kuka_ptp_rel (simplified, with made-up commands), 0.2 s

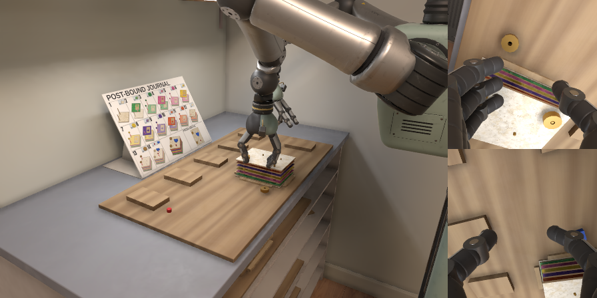R joints 119 34 -127 103 -66 19 -17, 537 -215 992, 0 0 -100, -99 13 0, 52, tips 0 -36 145, 23 103 129, 0 34 147, -23 103 129. L joints 119 20 -122 120 -59 13 27, 433 82 967, 0 0 -100, 93 36 0, 52, tips 0 41 145, 23 -28 147, 0 -28 147, -23 -27 147. Torso joints 750. Base. Camera 49 948 1373, 47 -80 -37, -86 -51 1

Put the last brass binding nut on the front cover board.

R: GRIP(52.1)
L: PTP_REL {A1 0.13, A2 0.37, A3 -0.75, A4 1.72, A5 0.69, A6 -1.07, A7 -7.55}
L: GRIP(38.8)
L: SET_thumb({thumb_x 0.0, thumb_y -6.6, thumb_z 0.0})
L: SET_index({index_x 0.0, index_y 3.4, index_z 0.0})
L: SET_middle({middle_x 0.0, middle_y 4.7, middle_z 0.0})
L: SET_ring({ring_x 0.0, ring_y 3.5, ring_z 0.0})
